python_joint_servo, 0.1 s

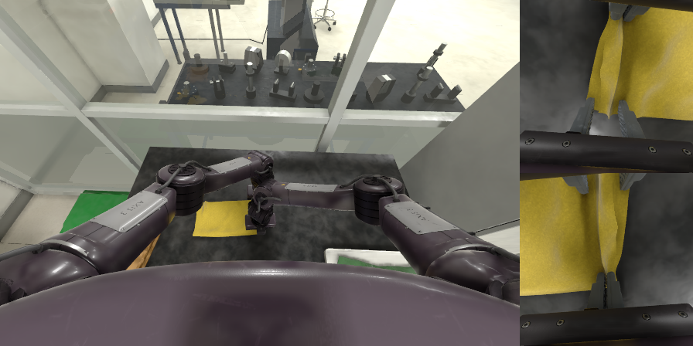R joints 50 10 -101 70 -57 -31 141, 356 -2 815, 0 1 -100, 7 -100 0, 2. L joints 55 -8 -102 32 -59 -14 -46, 476 -1 816, -1 4 -100, -7 100 4, 34. Torso joints 926. Base. Head 0 58. Camera 125 -1 1622, 53 0 -85, 0 -100 0
right.servo_j([0.870, 0.172, -1.771, 1.226, -0.998, -0.537, 2.462])
right.gripper.move(0.002)
left.servo_j([0.964, -0.132, -1.778, 0.557, -1.024, -0.245, -0.805])
left.gripper.move(0.034)
torso.move(0.926)
base.move(0.000, 0.000, 0.000)
head.move(0.000, 1.011)

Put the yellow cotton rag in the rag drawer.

right.servo_j([0.867, 0.171, -1.774, 1.219, -0.991, -0.534, 2.455])
right.gripper.move(0.001)
left.servo_j([0.963, -0.131, -1.779, 0.555, -1.024, -0.243, -0.808])
left.gripper.move(0.027)
